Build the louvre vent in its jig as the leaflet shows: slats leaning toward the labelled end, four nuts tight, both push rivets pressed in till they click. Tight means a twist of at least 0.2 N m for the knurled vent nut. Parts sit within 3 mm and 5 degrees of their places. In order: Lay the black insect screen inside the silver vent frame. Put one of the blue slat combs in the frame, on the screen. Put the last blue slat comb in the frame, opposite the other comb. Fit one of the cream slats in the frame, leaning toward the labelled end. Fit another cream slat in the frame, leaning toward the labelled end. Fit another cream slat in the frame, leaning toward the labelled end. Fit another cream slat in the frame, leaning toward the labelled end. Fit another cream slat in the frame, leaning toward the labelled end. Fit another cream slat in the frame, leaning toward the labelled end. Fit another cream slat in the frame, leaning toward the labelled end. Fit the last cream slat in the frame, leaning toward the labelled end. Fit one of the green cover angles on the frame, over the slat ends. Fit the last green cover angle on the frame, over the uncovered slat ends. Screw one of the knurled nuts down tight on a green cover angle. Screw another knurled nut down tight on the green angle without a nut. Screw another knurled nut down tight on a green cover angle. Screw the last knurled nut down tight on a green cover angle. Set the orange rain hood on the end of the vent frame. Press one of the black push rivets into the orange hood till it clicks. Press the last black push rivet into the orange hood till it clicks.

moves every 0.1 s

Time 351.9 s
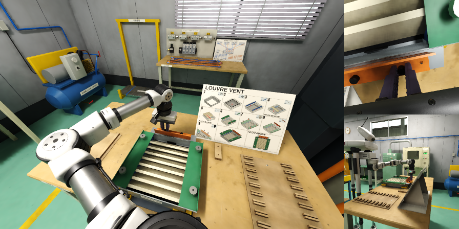C539 R491624366500600500403500526014e429572301 E500539

R500511500
R500508500
R500505500
R500501500
R500498500
R500497500
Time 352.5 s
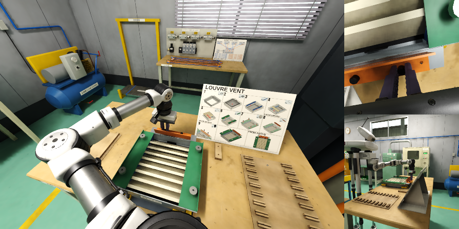C539 R491624365500600499403500526013e429571301 E500539

hold
hold
R500500500
hold
hold
hold
R500500500500500500510
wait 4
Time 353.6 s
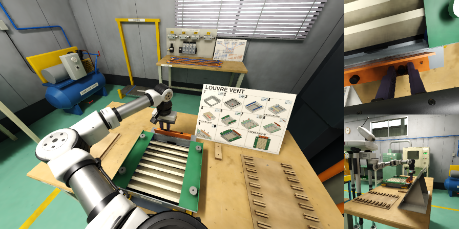C539 R491624365500600500403500526023e429571301 E500539

hold
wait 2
R500486500
R499473499
R491465495
R480466490
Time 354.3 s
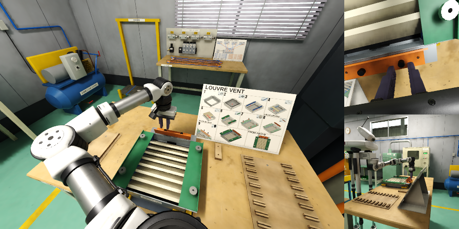C539 R490615364500600500403500526023e429567299 E500539

R465475483
R454485477499499500500
R447491475499495500500
R447491474500492500500
R447491474500491500500
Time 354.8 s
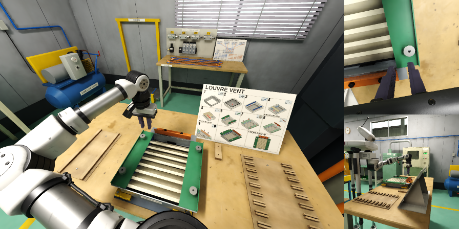C539 R469606355500600499402500521023e418565280 E500539

R448491474499493500500e487491454
R451492476499500500500e491486455
R456493478500508501500e494491462
R466494483500510501500
R476496489500507500500
